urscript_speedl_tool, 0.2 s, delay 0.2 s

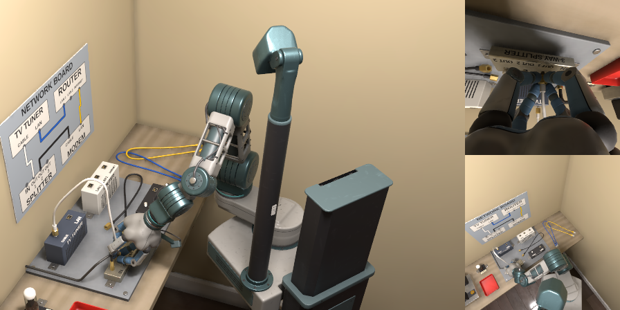R -219 1249 1169, -58 82 4, -62 -41 -67, 12, tips 0 -16 157, 16 0 157, 0 15 157, -15 0 156. Base. Camera 1312, 4 61 79, 100 -7 0

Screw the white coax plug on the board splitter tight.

speedl(in_tool([0.005, 0.000, -0.002, 0.27, -0.25, 0.48]), a=5)
rq_move(255)
set_thumb([0.000, 0.000, 0.000])
set_index([0.000, 0.000, 0.000])
set_middle([0.000, 0.000, 0.000])
set_ring([0.000, 0.000, 0.000])
set_base([0.000, 0.000, 0.00])
